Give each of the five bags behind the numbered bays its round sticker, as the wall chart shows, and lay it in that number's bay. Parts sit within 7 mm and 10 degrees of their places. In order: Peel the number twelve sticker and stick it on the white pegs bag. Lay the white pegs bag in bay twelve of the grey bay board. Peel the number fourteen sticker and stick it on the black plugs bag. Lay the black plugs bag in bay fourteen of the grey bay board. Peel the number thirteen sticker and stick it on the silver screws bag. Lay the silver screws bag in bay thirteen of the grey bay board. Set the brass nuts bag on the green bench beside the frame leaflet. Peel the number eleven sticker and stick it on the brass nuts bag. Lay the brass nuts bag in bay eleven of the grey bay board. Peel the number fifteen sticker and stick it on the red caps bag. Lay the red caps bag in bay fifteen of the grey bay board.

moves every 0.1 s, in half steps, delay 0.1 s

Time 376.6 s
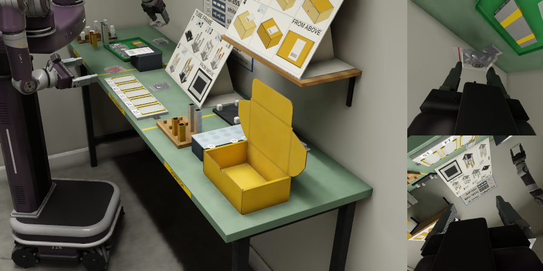C529 R408663678574507566438470572094e365591639 L457672862528581552410503543059e408568810

L499498502
hold
hold
B501497501
B502491502
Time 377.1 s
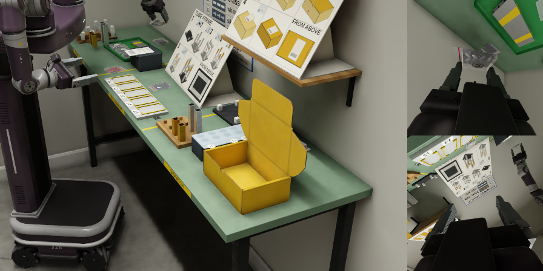C529 R408663678574507566438470572094e365591639 L457672862527581553409503542059e408568810

B503483504
B505476505
B507470507
B508465508
B509459509
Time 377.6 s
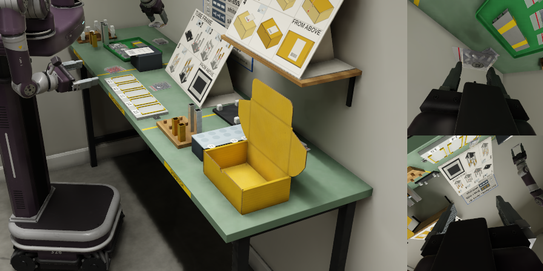C529 R411662667573507568437470571094e369591626 L456672853526581553408503540059e409568797

B510453511
B511448512
B512443513
B514438514
B515436515
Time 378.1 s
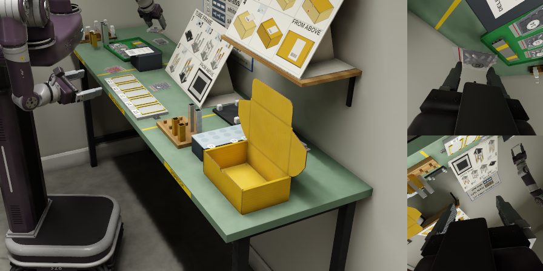C529 R418662643570507571434470569094e378591598 L455672830524581554407503536059e411568771

B515433516
B515430516
B516428516
B517428516
B517427517
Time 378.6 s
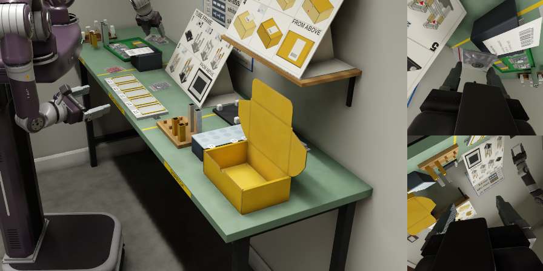C529 R430662609566507575430470565094e393591563 L456672799521581555405503531059e415568737

B516427517
B516428517
B516430516
B515432515
B514435515
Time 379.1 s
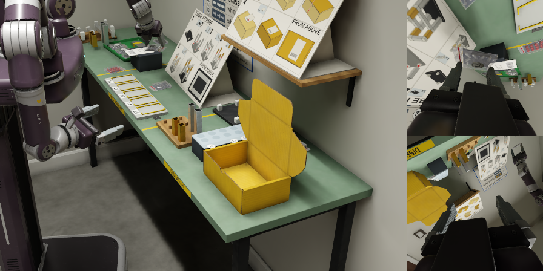C529 R444663576561507579426470560094e410591527 L459672766517581557403503525059e422568703

B514438515
B513443513
B512446512
B511451511
B509457510
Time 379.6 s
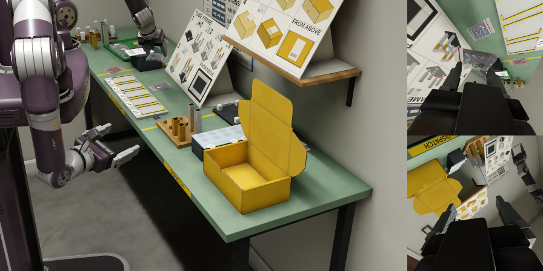C529 R458663549557507582423469556094e425591500 L463672740514581558402503520059e428568676

B508463509
B507469507
B505475506
B504482504
B502489503
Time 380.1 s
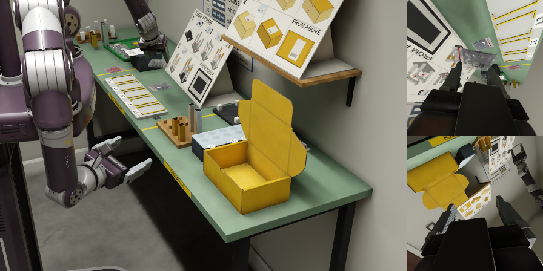C529 R466663535555507583422469554094e434591486 L465672726513581558402503517059e432568663

hold
hold
hold
hold
hold
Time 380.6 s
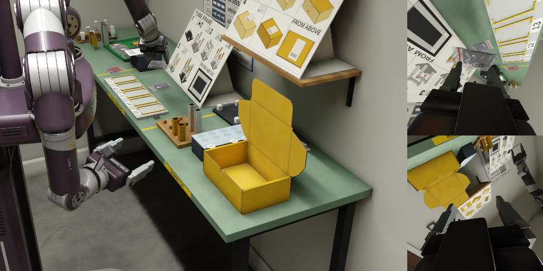C529 R466662534555507583421470554094e434591485 L465672725513581558401503517059e432568662

hold
L486504507500494500500
L470514520500486500500
L451524534499476502500
L437530543499468502500
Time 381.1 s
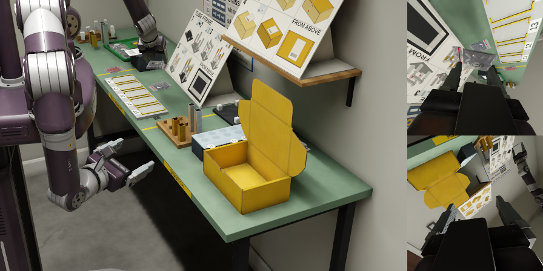C529 R466663533555507583421470554094e434591485 L461674727508581559401503510059e432570665

L422536552499462502500
L413542559499456502500
L407548561497454503500
L411550558497456503500
L425550549499462502500
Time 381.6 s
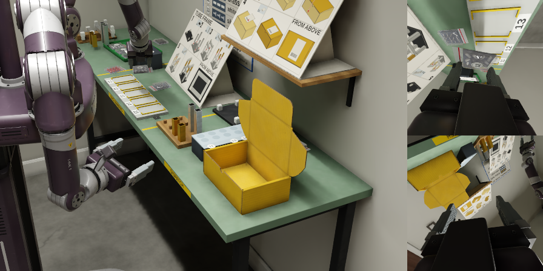C529 R466663534555507583421470554094e434591485 L440685742486582555404501473059e430580679

L441548538501470503500
L465538522501482503500
L486528507
L497516501
L498510499
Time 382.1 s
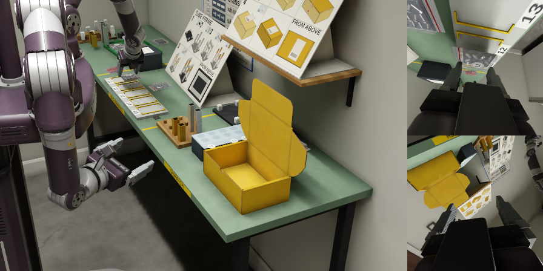C529 R466662534555507583421470554094e434591485 L429696749475582551410500456059e429590686

hold
hold
hold
L491512501
L485526500501498498500
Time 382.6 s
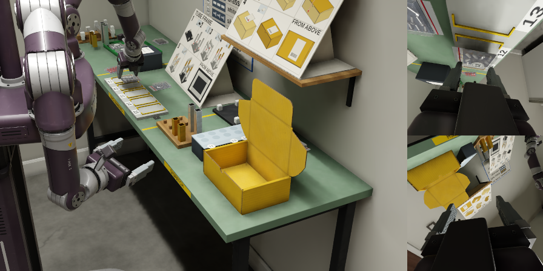C529 R466662534555507583421470554094e434591485 L429697749475582552410500456059e429591686

L488530502
L496524500
L501518498
L501512498
L501508498
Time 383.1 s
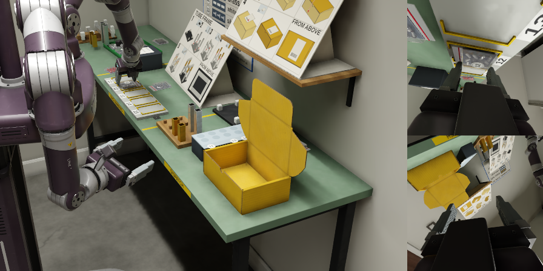C529 R466662534555507583421470554094e434591485 L427704749475582552410500455059e428597687

L500504500500500500515
hold
hold
hold
hold
hold
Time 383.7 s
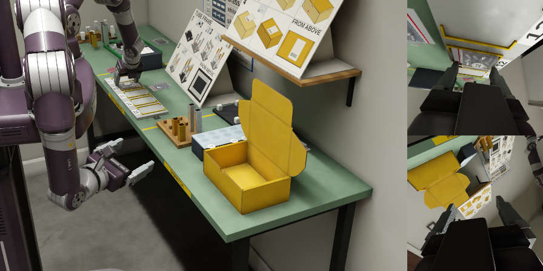C529 R466663534555507583421470554094e434591485 L427705749475582551411500455074e428597687

L498492499
L498478499
L498458499
L498438499
L498412499
L500392496
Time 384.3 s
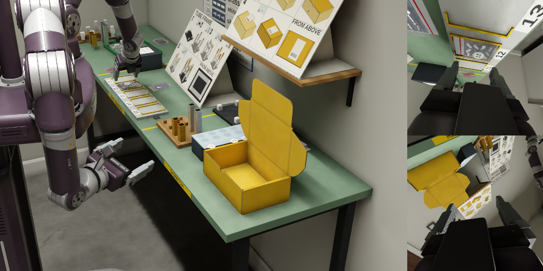C529 R466662534555507583421470554094e434591485 L427695750475582552410501456074e427586685

L503396477493496501500
L508414456485492500500
L528458427474488495500
L551500404464486492496
L570522395462488486500
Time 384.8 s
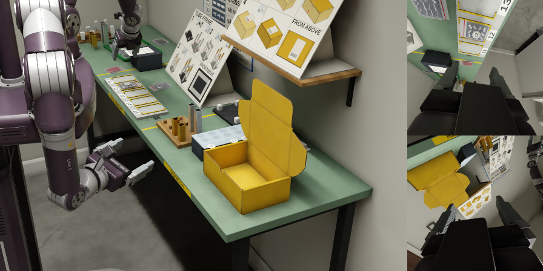C529 R466662534555507583421470554094e434591485 L431675738474588540413497451074e430566680

L582526398463490480494
L590524403466494473500
L596522410473496467494
L606516427489498459500
L612512445507500453496
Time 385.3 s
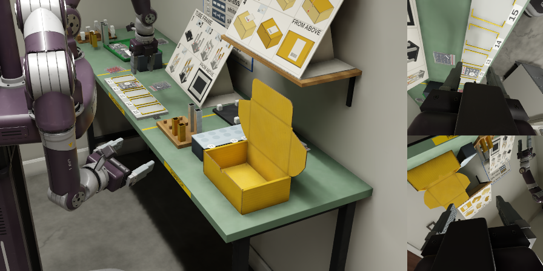C529 R466663534555507583421470554094e434591485 L454681714493599513416501446058e439563677

L593504465518502458500
L569498481518502466500
L557494489519502471500
L557496489521500470495
L572490484527502461500
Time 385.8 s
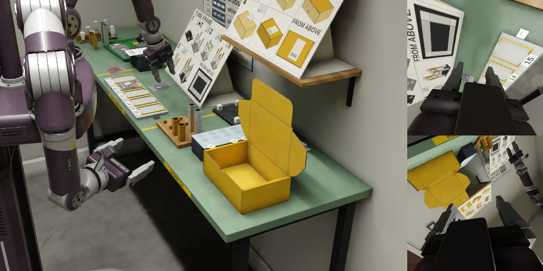C529 R466663534555507583421470554094e434591485 L475682707525593527421536450049e439566667

L588480482532502450496
L598472474531504441500
L602466464526508437495
L600464448515512437500
L599468433503518441496
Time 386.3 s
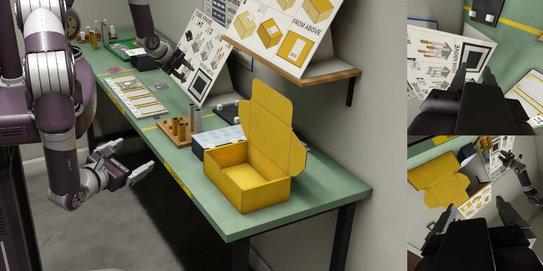C529 R466663534555507583422470554094e434591485 L499675700564562545447578467040e445574660

L593476418487524447500
L588484404474530454496
L579492394464534467500
L569500386457538478500
L560506382452542491500
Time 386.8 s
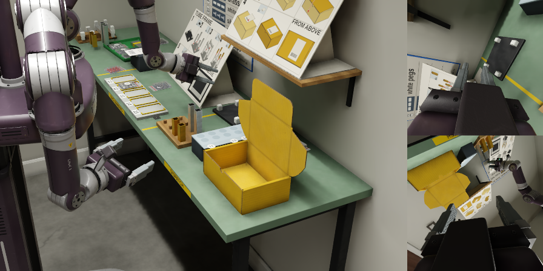C529 R466663534555507583422470554094e434591485 L522671676591538518472587459032e452583656

L550514380447544502500
L542518383449542513500
L533522386451542523500
L525526389454540533500
L517530397459538541500
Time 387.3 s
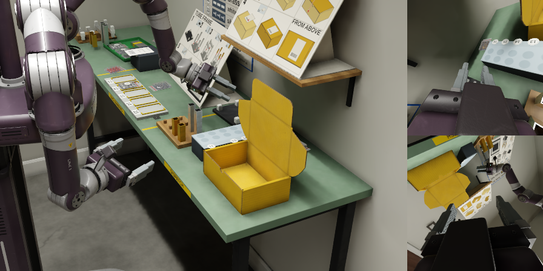C529 R466663533555507583422470554094e434591485 L534676646584543467446559439032e461587654

L512534405468534551500
L510536415474532556500
L511534427484526554500
L514532441493522549500
L514524456499516534500
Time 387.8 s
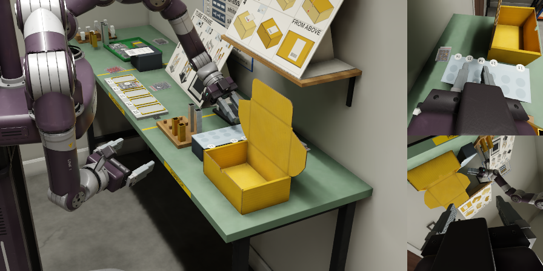C529 R466663533555507583422469554094e434591485 L538685623546562436415512449032e473593648

L511516470501510518500
L508506482500506506500
L502502490
L502500496
L498500499500500500500
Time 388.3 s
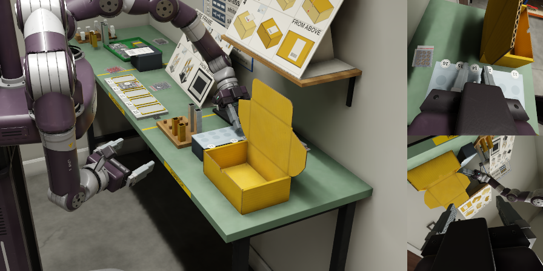C529 R466663533555507583422470554094e434591485 L540688617533567433410500456032e476598645

hold
hold
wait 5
L500504496
L504510486
L508516480
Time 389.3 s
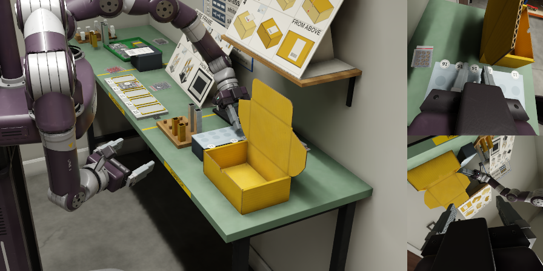C529 R466663533555507583422470554094e434591485 L541689616533567433410500456032e477599644

L510518476
L508516480500500500500
L505512487
L502510494
L498508499
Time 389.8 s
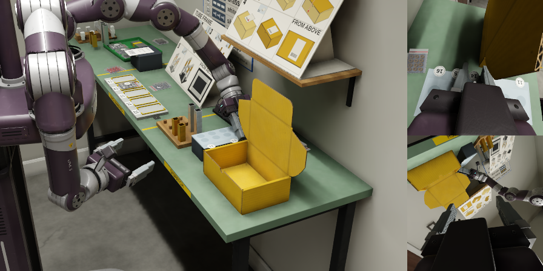C529 R466663533555507583422469554094e434591485 L543694611532567433410500456032e478604641

L497504501
hold
hold
hold
L497504503500500500490
hold
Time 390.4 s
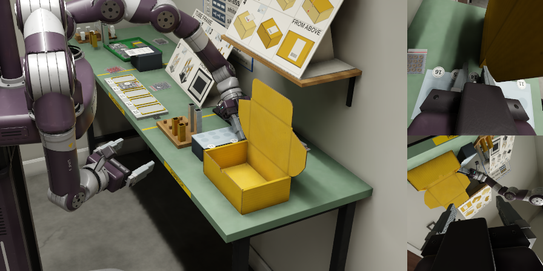C529 R466663533555507583422469554094e434591485 L543694610533567433410500456032e478605641

hold
L498502504502500501497
hold
hold
hold
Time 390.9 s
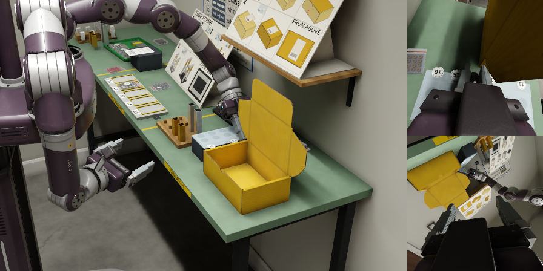C529 R466663533555507583422469554094e434591485 L543694610532567433410500456023e478605641

L496494505
L494488508
L490476520
L484470528
L479474528499500497500
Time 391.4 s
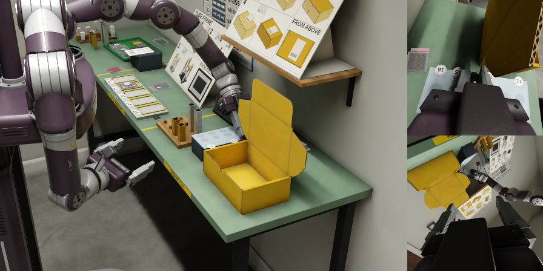C529 R466663533555507583421469554094e434591485 L542690614533567434410500456023e477600643

L478482526498500495500
L472480530497500492500
L466472540498498490500
L458464549498498488500
L451460555499498487500
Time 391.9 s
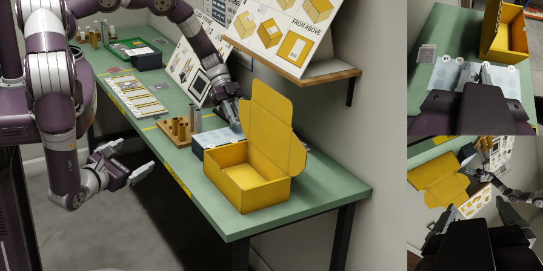C529 R466663533555507584421469554094e434591485 L534684623539563433411506454023e472591650

L446456557500494485500
L441452558500492485500
L438450561502488484500
L437452558502488484500
L442458551502488484500
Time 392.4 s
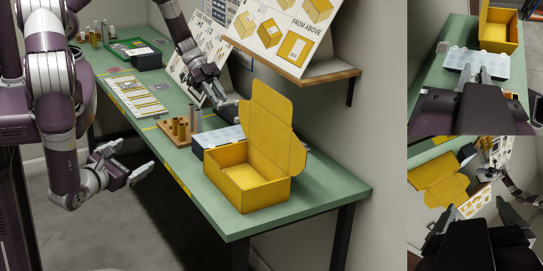C529 R466663533555507584421470554094e434591485 L519672639554557438418520447023e460577660

L452462543504490486500
L463472532504490491500
L474480521503494493500
L486490512
L496496505
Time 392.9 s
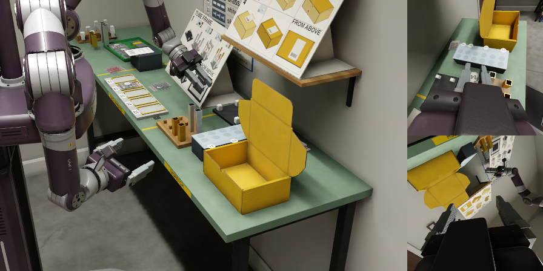C529 R466663533555507583421470554094e434591485 L511665647563554444424528442023e452570664

hold
hold
hold
hold
L498498499500498500500 B500501500
B499504499
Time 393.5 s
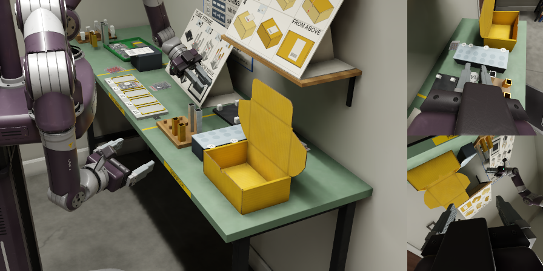C529 R466663534555507583421470554094e434591486 L511665647563554444424528442023e452570664

B497509498
B496515498
B495520497
B493525496
B492529495
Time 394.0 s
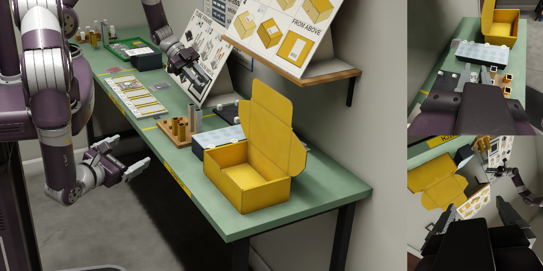C529 R462663541555507583422469555094e429591493 L508665653563554443423528442023e449570671

B491534494
B490538494
L497500503 B489542493
B488546492
B486550491
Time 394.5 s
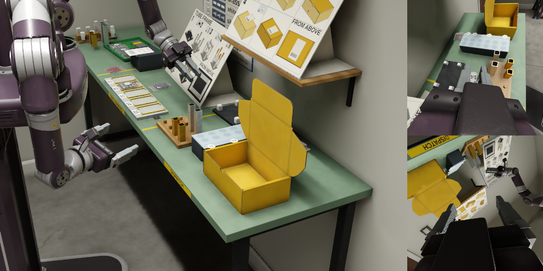C529 R452663558557507582423469557094e418591512 L500665670561554442422528444023e442570689

B485554491
B485557491
B484560490
B483563490
B483566489
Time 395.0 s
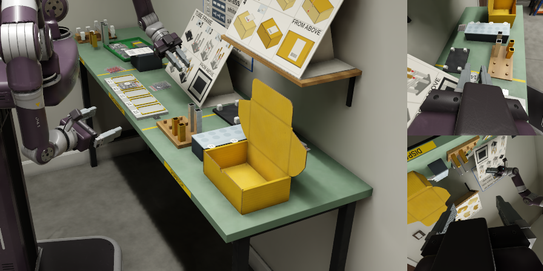C529 R437663585560507579425469559094e402591540 L489665695559554440420528447023e432570716

B482569489
B482570488
B481571488
B481572488
B480574488
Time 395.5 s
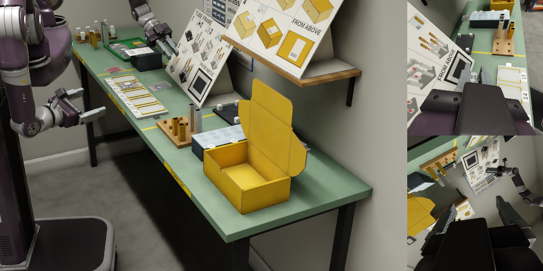C529 R421663618564507577428469562094e384591574 L478665726556554437418528450023e421570749

B481574488
B481574487
B481575487
B481574488
B481573488
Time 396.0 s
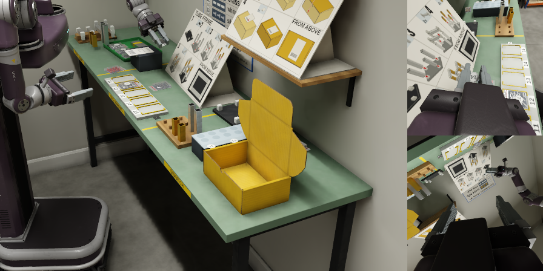C529 R405663654567507574431470566094e366591612 L467665759553554435416528454023e412570785

B481571488
B481569488
B482569489
B483566489
B483563490
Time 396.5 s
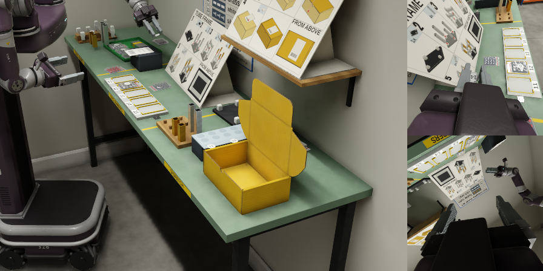C529 R392662688570507571434470569094e351591648 L459665790551554432414528458023e405570818

B483561490
B484558490
B486555490
B487551492
B488547492
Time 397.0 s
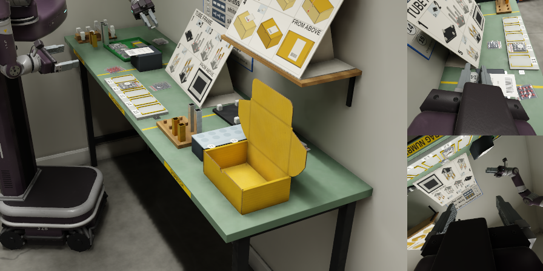C529 R383662717573507568436470571094e340591677 L453665816548554431412528461023e399570846

B488543493
B489539494
B491534495
B492530495
B493525495
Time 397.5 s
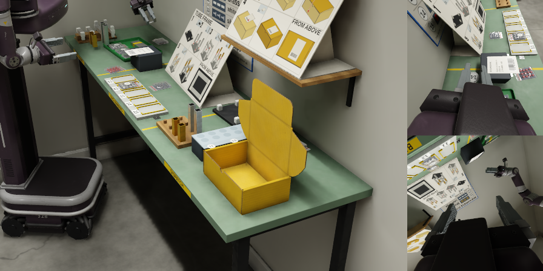C529 R377662736574507567438470572094e334591697 L449665833547554430412528463023e397570865

B495520496
B496515497
B497510499
B499505499
hold
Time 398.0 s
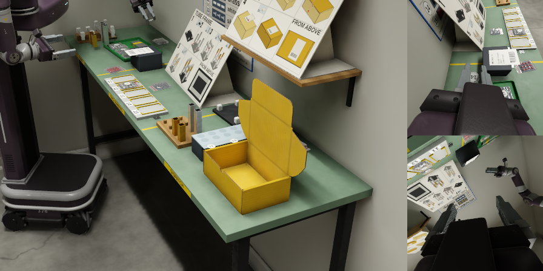C529 R375662742575507566439470573094e331591704 L448665840546553429411528464023e396570871

hold
hold
hold
hold
L501508518498498504500
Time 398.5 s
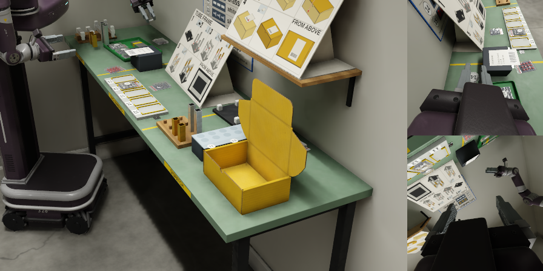C529 R375663742575507566439470573094e331591704 L448665839546554429411528464023e396570871

L504518536500496506500
L508530560500492511500
L513540577500490515500
L514552595500488522500
L516560606499486523500
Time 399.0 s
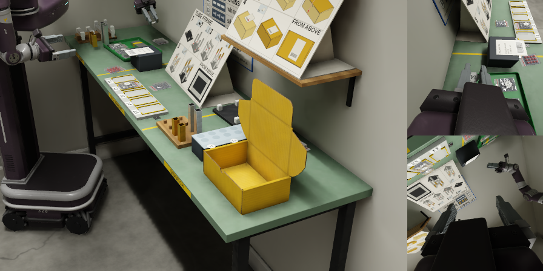C529 R375663742575507566439470573094e331591704 L451675856544559432411517457023e398578881

L517564609502486522500
L518564607502486522500
L515562593501486518500
L512558574501490513500
L507544546501494507500
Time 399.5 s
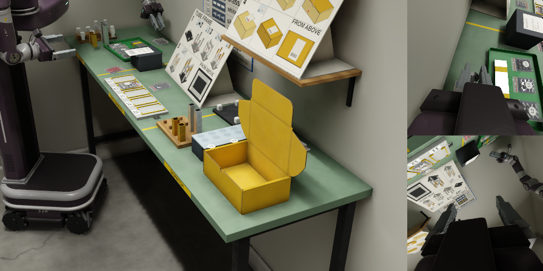C529 R375663742575507566439470573094e331591704 L455692881539566436415501448023e399597894

L503530523
L502518510
L500510504
L499502502
hold
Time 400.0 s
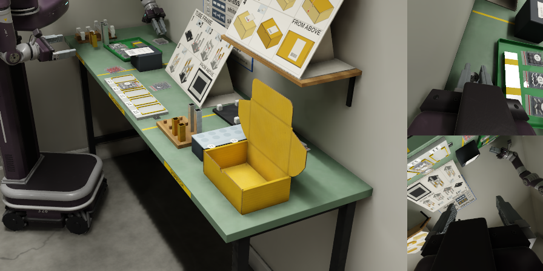C529 R375663742575507566439470573094e331591704 L456697885540567437415500447023e399603896

hold
hold
hold
L499498497
L500498496
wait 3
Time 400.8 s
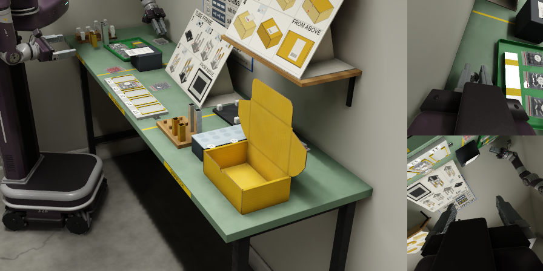C529 R375663742575507566439470573094e331591704 L456697884540567437415500447023e400603896

L491510511500502500500
L486520522501506503500
L491526522
L498526516500502500500
L501522509
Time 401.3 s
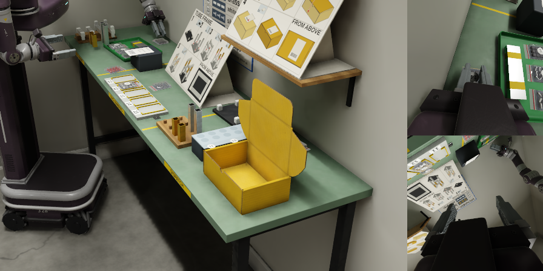C529 R375663742575507566439470573094e331591704 L454702888537567436414499450023e399609898

L500516504
L499508502
L498504499500498500509
hold
hold
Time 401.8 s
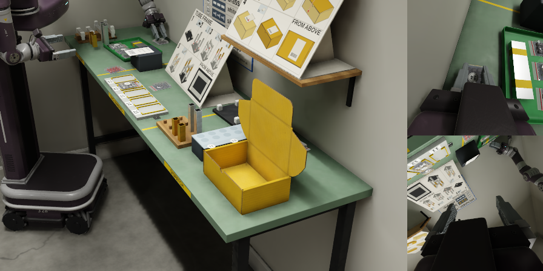C529 R375663742575507566439470573094e331591704 L455705889537567436414499449032e398613898

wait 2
L497492501
L496486505500500500475
L495488507
L492494508
L496502505
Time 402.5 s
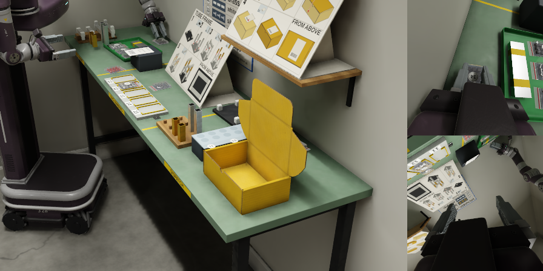C529 R375663742575507566439470573094e331591704 L454703890537567436414499449032e398611899

L497508501
L498512499
L498510499
L498506499
hold
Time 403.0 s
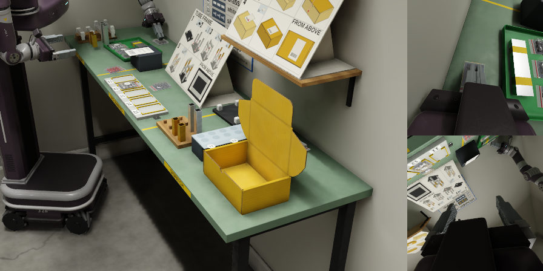C529 R375663742575507566439470573094e331591704 L454705891538567436414500449004e398613899

hold
hold
L498494499
L499482497
L500470500502490501500
L500468500501476503507
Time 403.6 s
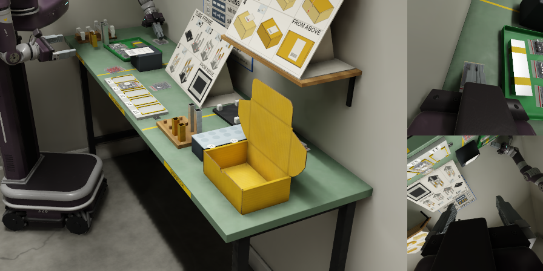C529 R375663742575507566439470573094e331591704 L454703890538567436414499448004e398609899

L499474502501458503500
L499482502502446505519
L498488504501438507500
L498492504501434507520
L498494506501434507500
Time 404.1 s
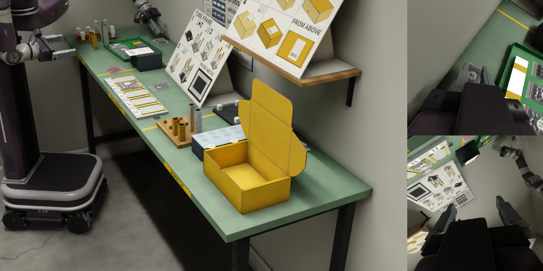C529 R375663742575507566439470573094e331591704 L454698891559570459446497416044e396594894

L498494504503432508519
L500496504503432508500
L500496504501432507508
L501496507502432505500
L501498507504434506500
